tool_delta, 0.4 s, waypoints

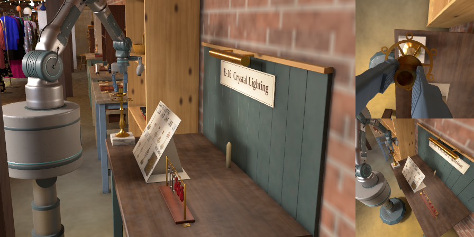R -292 388 2194, -1 100 0, 100 1 -1, 29. Base. Camera 681, 0 24 97, 100 0 0

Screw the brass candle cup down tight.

R496501499499500526510 B500500500
